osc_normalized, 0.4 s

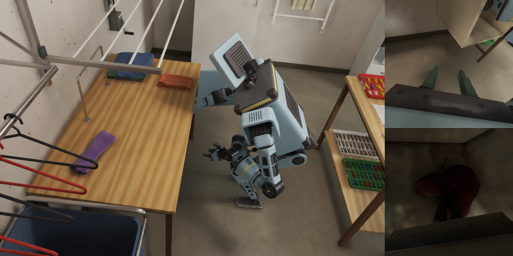R 766 -201 450, 72 0 -69, 69 -2 72, 9. L 372 128 531, 67 -46 -58, -58 -82 -2, 46. Base. Camera 400 1460 1994, 5 -73 -69, -99 -12 6

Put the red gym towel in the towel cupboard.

[0.072, 0.010, -0.002, 0.000, 0.000, 0.000, 0.91, 0.000, 0.000, 0.000, 0.000, 0.000, 0.000, 0.17, 0.000, 0.000, 0.000]
